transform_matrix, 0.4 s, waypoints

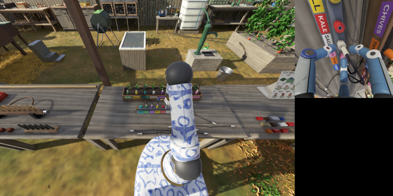R 534 -53 88, 26 -16 -95, 77 -57 31, 33, tips 0 -29 147, 19 11 147, -20 11 146. Base. Head 0 51. Camera 16 150 825, 63 0 -78, 0 -100 0
matrix: 0.587 0.765 0.263 0.534 0.809 -0.566 -0.159 -0.053 0.027 0.306 -0.952 0.088; gripper: 0.033; thumb: 0.000 -0.029 0.147; index: 0.019 0.011 0.147; middle: -0.020 0.011 0.146
base: 0.000 0.000 0.000
head: -0.005 0.893

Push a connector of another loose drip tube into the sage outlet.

matrix: 0.662 0.749 0.008 0.538 0.749 -0.662 0.001 -0.055 0.006 0.006 -1.000 0.100; gripper: 0.041; thumb: 0.000 -0.028 0.147; index: 0.025 0.014 0.147; middle: -0.025 0.015 0.146
head: -0.004 0.893
